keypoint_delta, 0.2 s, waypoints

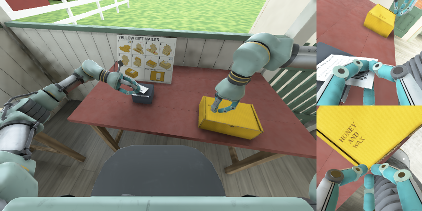R 261 364 299, 0 100 0, 0 0 -100, 8, tips 0 -12 147, 11 6 147, -11 6 147. L -108 374 441, 91 39 -11, 24 -74 -62, 0, tips 0 6 146, 6 -4 147, -7 -5 146. Base. Head 0 49. Camera 511, 0 75 66, 100 -1 0

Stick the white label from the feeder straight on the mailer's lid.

R500500500500500495500500504t500501500i500500500m500500500 L504468514496500484495504477t500491495i488507492m511507493 B500500500 E500499
